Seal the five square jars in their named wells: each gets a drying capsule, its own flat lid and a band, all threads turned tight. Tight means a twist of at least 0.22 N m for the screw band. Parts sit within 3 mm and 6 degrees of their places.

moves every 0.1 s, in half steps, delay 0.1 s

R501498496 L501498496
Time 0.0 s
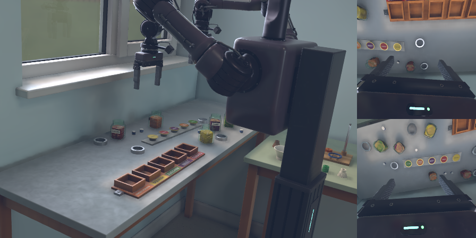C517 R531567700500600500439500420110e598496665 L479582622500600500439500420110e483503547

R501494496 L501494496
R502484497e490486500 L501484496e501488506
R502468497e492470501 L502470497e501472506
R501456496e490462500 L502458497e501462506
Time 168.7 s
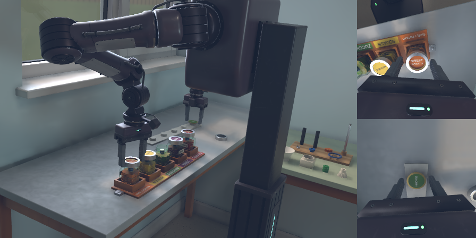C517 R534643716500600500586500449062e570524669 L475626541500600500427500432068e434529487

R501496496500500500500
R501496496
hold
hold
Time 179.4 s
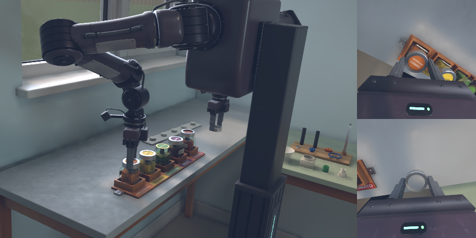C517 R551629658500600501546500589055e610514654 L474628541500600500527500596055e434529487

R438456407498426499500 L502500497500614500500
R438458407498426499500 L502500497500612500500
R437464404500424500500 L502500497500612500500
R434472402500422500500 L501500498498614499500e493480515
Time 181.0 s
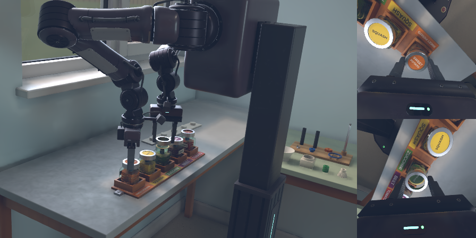C517 R498622582500600500401500487055e512526648 L474628541500600501509500400055e432520494

R503498500
hold
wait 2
R504500501
hold
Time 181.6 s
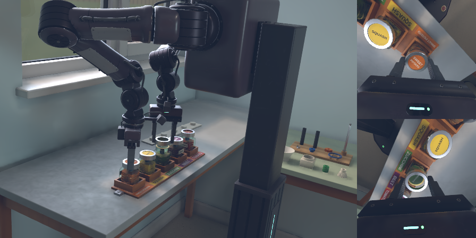C517 R498622582500600500401500487055e512526648 L474628541500600500508500400055e432520494

hold
hold
R503506500
R502512501
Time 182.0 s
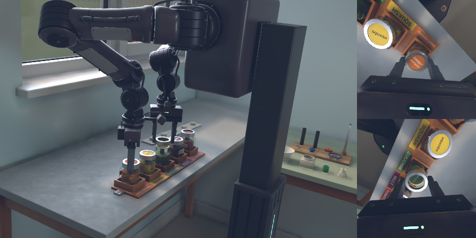C517 R498623582500600500401500487055e513526648 L474628541500600500508500400055e432520494

R502514501
R503514500500500500500
R503508500
hold
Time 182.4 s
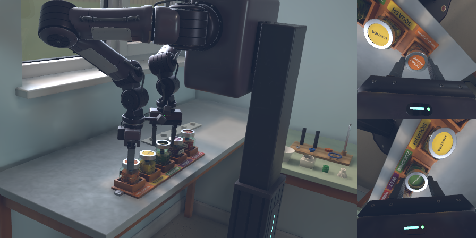C517 R498625582500600500401500487055e513528648 L474628541500600500508500400055e432520494

hold
hold
R503500500500500500521 L505500496498504499521
hold
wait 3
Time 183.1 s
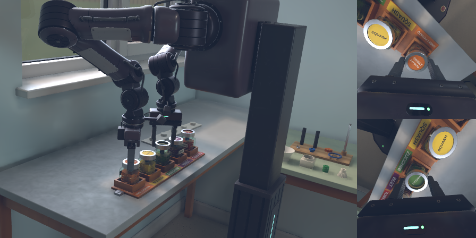C517 R498626582500600500401500487070e513528648 L474628541500600500507500400072e432520494

R501498498
hold
hold
R504492501 L502490501500498500500
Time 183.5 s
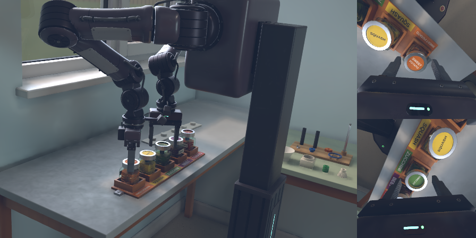C517 R498625582500600500401500487076e513528648 L474628541501600500506500400076e432520494

R505480504 L503476502500494500500
R511468516500504500500 L508464506500478500500
R525460537500508500500e533462535 L510458513500454500500
R539464560500510500500e557452551 L515464524499428502500
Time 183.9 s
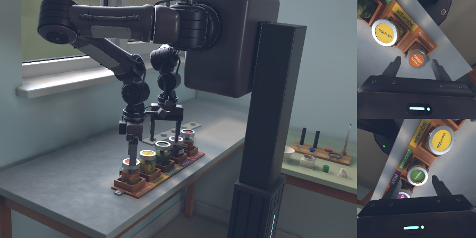C517 R501619586500600500401500490076e517523653 L475621542501600500525500403076e432517494

R549476580500514500500 L520478530499406502500
R555486592500518500500 L523490533500394500500
R557488594500518500500 L522494534500390500500
R556494588500516500500 L522494534500388500500
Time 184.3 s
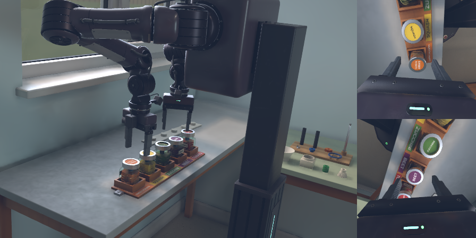C517 R512615606500600500400500502076e542516666 L479618549501600500586499449076e432521501

R553504583501516498500 L521494531500388500500e506510542
R542520567501514498500 L521496529500390500500e505492549
R529542547500510500500 L520496530502390501500e509478557
R518550529500506500500 L517496531499390502500e506492548
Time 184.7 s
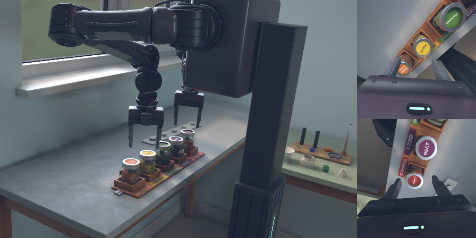C517 R522620621500600499401500512076e566517670 L484617557500600500595500531076e433520512

R509542514 L517496531500388500500e510490546
R503526502 L518496529500388500500e510496540
L520494530500390500500e511494541
L523494530500390500500e513490543
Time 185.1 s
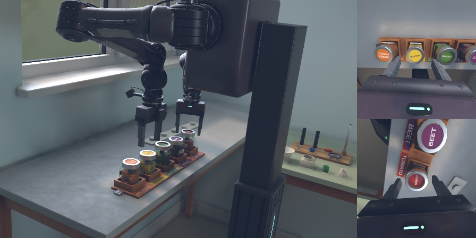C517 R523626623500600499401500514076e567519670 L488616564500600500538500593076e436519522

L521494529500388500500e514484541
L520496530500388500500e518494539
L520496530500388500500e518498536
L520494530500390500500e516500532
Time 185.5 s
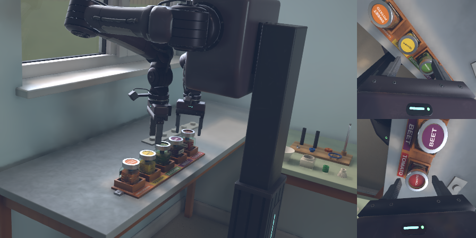C517 R523626623500600499401500514076e568519670 L493615572500600500454500589076e439517531

L520494530500390500500e519496535
L519498527500390500500e519500532
L518502529502392501500e520498533
L516518525500408500500e519516527
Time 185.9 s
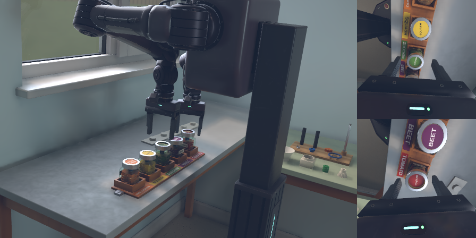C517 R523626623500600499401500514076e568520670 L497615579500600500403500525076e443517538

L514542518500428500500e514536518
L508552509500454500500
L505544504500478500500
L503528500502492501500
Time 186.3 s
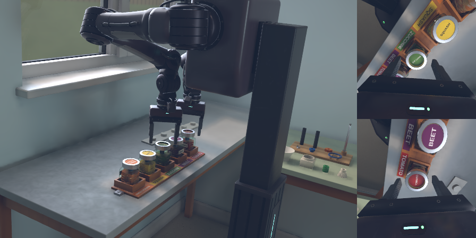C517 R523626623500600499401500514076e567519670 L499625582500600499401500486076e446525542

hold
hold
L500498497
hold
hold
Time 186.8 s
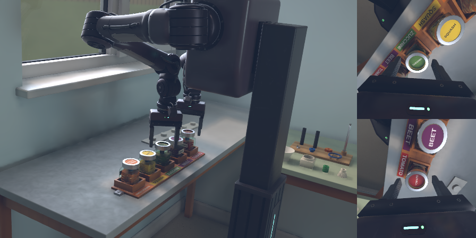C517 R523626623500600499401500514076e567519670 L499626582500600500401499486076e447526542

hold
R499498494
hold
hold
hold
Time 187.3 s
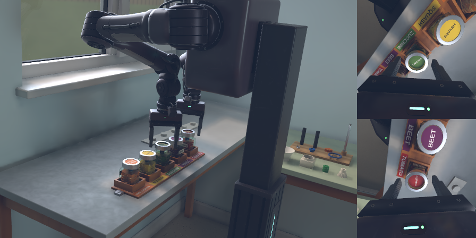C517 R522626623500600499401500514076e567519670 L499626582499600500401499486076e447526542

R501500498500500500465 L502500497500500500465
hold
hold
L500498497
hold
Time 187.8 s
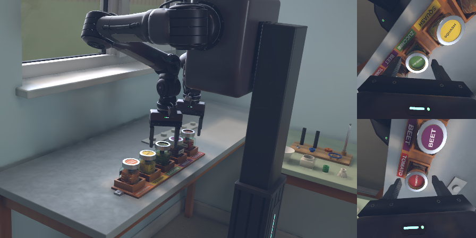C517 R523626623500600499401500514076e567519670 L499627582500600500401499486060e447526542

hold
hold
hold
hold
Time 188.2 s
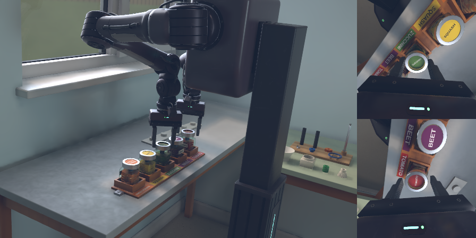C517 R523626623500600499401500514056e567519670 L499626582500600500401500486055e447526542

R500498497
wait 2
R500498497502526501500 L501500498501524498500
R500498497502570501500 L501500498501570498500
R501498496500598500500 L501500498500600500500e508462519
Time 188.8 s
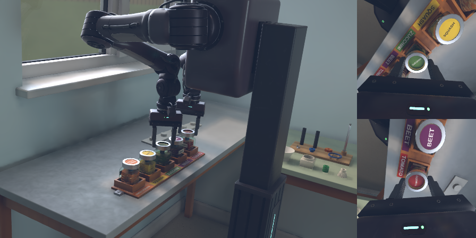C517 R522626623500600500404500529055e567520670 L499627582500600500400500501055e447524542

R501500498500604500500 L501500498500606500500
R502500497500606500500 L501500498500608500500
R501500496500608500500 L501500498500608500500e511466518
R500500497500608500500 L500500497501608498500
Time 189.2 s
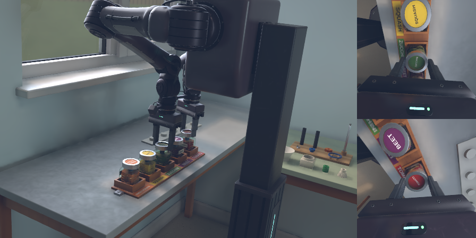C517 R522626623500600500456500590055e569522669 L499627582500600499433500574055e450515547

R500500497500606500500 L500500497501608498500e508480509
R501500496500608500500 L501500498500608500500e502498501
R501500496500608500500e504504501 L501500498500608500500e500502500
R501500496499606502500 L501500498501608498500e498506499
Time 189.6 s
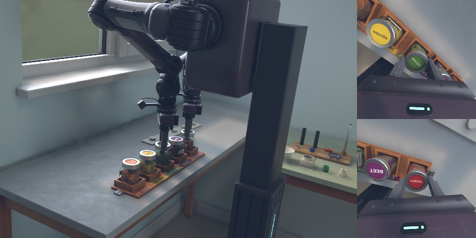C517 R522627623500600501536499593055e570524669 L499627582500600499511501599055e451513548

R501500496499606502500 L501500498501608498500e498506499
R501500496500608500500 L501500498503608500500e502498501
R500500497498606499500 L501500498501608498500e500502500
R500500497497606500500 L501500498501610498500e502500501
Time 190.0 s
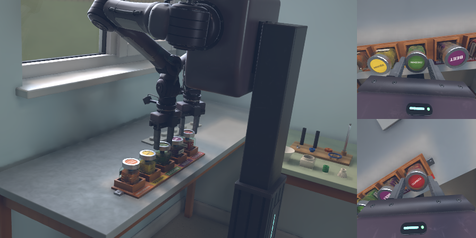C517 R523627623500600501593500536055e570525669 L499627582500600500581500559055e451513548

R501500496499608502500 L501500498501608498500e500504500
R501500496500608500500 L501500498501608498500e500504500
R500500497500608500500 L501500498501608498500e500504500
R500500497500608500500 L501500498501610498500e498508499
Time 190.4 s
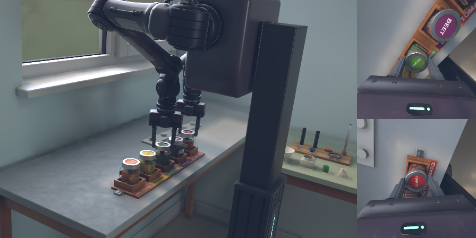C517 R523627623500600500594500466055e571526669 L499627582500600499599500489055e451513548

R500500497500606500500 L501500498501608498500e500506500
R500500497500606500500 L501500498501608498500e502498501
R500500497500606500500 L501500498501608498500e500502500
R501500496499608502500 L501500498501608498500e498508499
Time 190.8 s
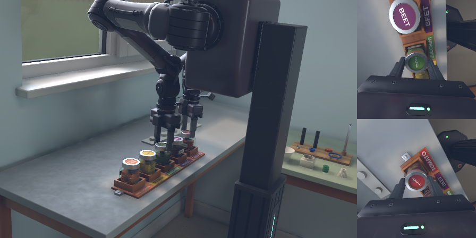C517 R522627623501600500528500404055e572527668 L499627582500600499549500413055e451513548

R501500496499608502500 L501500498501608498500e500504500
R501500496500600500500 L501500498501602498500
R500500497500588500500 L501500498500592500500
R500500497500564500500 L501500498502564501500
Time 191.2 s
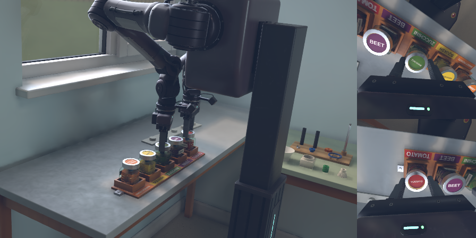C517 R523627623500600500452500412055e573528668 L499627582500600499472500404055e452510550

R500500497499530502500 L501500498500528500500
hold
R500498497500500500500
L500500497503500500500
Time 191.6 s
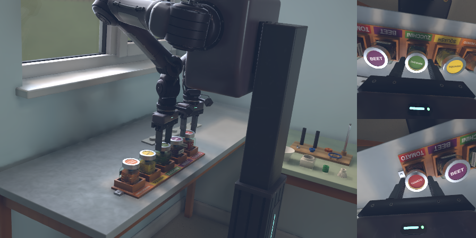C517 R523627623500600500434500425055e573529668 L499627582500600499453499412055e453509550

hold
hold
L501500498500500500500
R501498496500500500513 L501500498500500500513
